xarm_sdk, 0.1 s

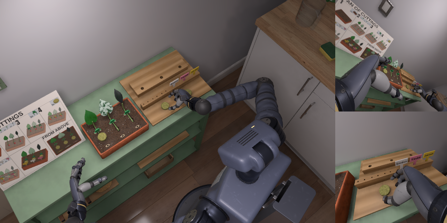R 540 -214 58, 51 42 -75, 64 -77 0, 36, tips 15 11 124, 15 82 126, 6 43 74, -10 40 66, -21 39 59. L 516 303 255, 1 -98 -19, -100 -2 5, 96, tips 15 12 123, 21 -106 124, 4 -106 125, -13 -107 122, -28 -104 102. Base. Camera 56 451 1480, 29 -38 -88, -78 -63 2
right.set_servo_cartesian([540.5, -213.8, 58.0, 179.9, -41.6, 39.6])
right.set_gripper_position(323)
right.move_thumb(15.1, 11.3, 124.4)
right.move_index(15.1, 82.1, 125.6)
right.move_middle(6.1, 43.5, 74.2)
right.move_ring(-10.1, 40.3, 66.4)
right.move_little(-21.2, 38.9, 59.5)
left.set_servo_cartesian([515.6, 302.6, 254.6, 163.6, -78.8, -72.7])
left.set_gripper_position(850)
left.move_thumb(15.0, 12.0, 123.1)
left.move_index(21.1, -105.7, 124.2)
left.move_middle(4.0, -106.2, 125.3)
left.move_ring(-12.6, -106.9, 121.5)
left.move_little(-28.1, -104.4, 102.2)
base.move(0.0, 0.0, 0.0)

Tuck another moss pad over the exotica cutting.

right.set_servo_cartesian([551.2, -205.2, 38.8, 179.9, -41.6, 39.6])
right.set_gripper_position(321)
right.move_thumb(15.1, 11.4, 124.4)
right.move_index(15.1, 81.8, 125.6)
right.move_middle(6.1, 43.5, 74.3)
right.move_ring(-10.1, 40.4, 66.3)
right.move_little(-21.4, 39.4, 59.1)
left.set_servo_cartesian([516.0, 302.7, 254.4, 163.5, -78.8, -72.7])
